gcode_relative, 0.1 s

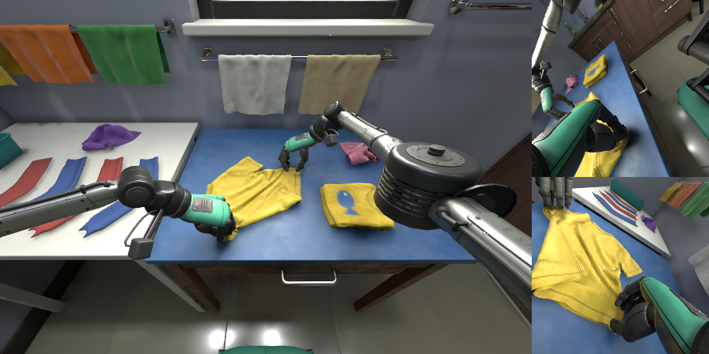R 671 -94 766, -7 2 -100, 19 98 1, 22, tips 14 28 125, 21 65 125, 4 65 125, -13 65 122, -28 68 110. L 407 113 785, 4 1 -100, -17 99 0, 0, tips 12 -51 122, 21 -46 124, 7 -58 130, -13 -47 121, -28 -49 110. Base. Head 0 33. Camera 181 0 1219, 70 0 -71, 0 -100 0

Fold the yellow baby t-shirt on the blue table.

T1 G91 G1 X0.0 Y0.0 Z0.0 A0.0 B0.0 C0.0 S22.8
